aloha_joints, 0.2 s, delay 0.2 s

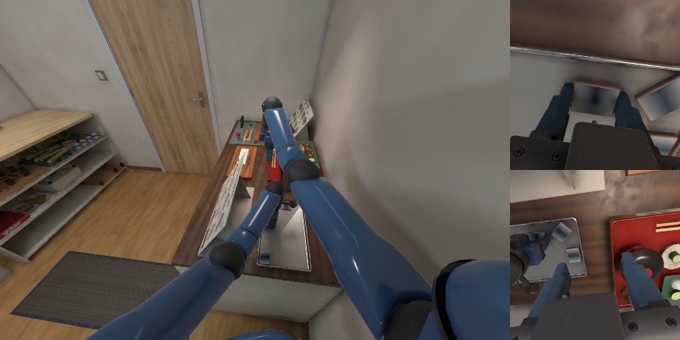R joints -3 76 35 0 -111 -75, 750 -180 1102, 0 0 -100, 98 -21 0, 65. L joints -38 48 46 0 -93 109, 560 -165 840, 0 0 -100, 94 -33 0, 53. Torso joints 634. Base. Head -9 41. Camera 114 -13 1569, 75 -12 -65, -15 -99 0
[-0.671, 0.833, 0.796, -0.001, -1.628, 1.904, 0.57, -0.054, 1.326, 0.612, -0.004, -1.938, -1.306, 0.70, 0.634, 0.000, 0.000, 0.000, -0.155, 0.711]

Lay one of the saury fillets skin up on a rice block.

[-0.681, 0.696, 1.184, -0.006, -1.831, 1.872, 0.56, -0.055, 1.324, 0.618, -0.004, -1.941, -1.305, 0.70, 0.634, 0.000, 0.000, 0.000, -0.155, 0.711]
